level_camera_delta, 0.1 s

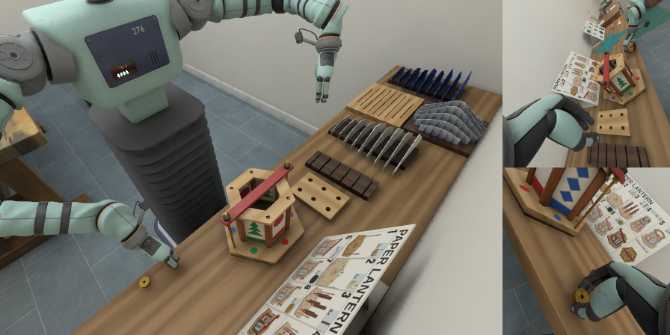R -273 668 274, 0 100 0, 87 0 -48, 21, tips 13 22 105, 20 55 106, 6 55 105. L 167 398 627, 0 100 0, 9 0 100, 13, tips 13 -27 104, 18 -52 106, 4 -52 105. Base. Camera 689, -5 74 67, 100 7 0

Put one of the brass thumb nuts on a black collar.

R500462500500499500485t501509497i499495499m500496499 L500500500500500500499t500501500i500500500m500500500
